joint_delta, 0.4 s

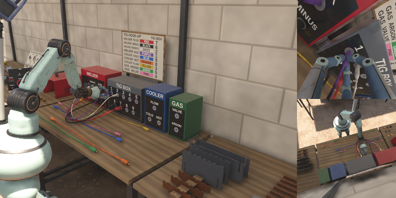R joints -22 39 114 28 -57 47, 629 169 152, 96 -2 -28, 13 -86 49, 9, tips 0 -13 145, 9 5 145, -12 7 146. Torso joints 276. Base. Camera -529 -1393 782, 68 66 -33, 70 -71 1

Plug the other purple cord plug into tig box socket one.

R501502487503512494529t500531477i464479464m539476461 B500500500
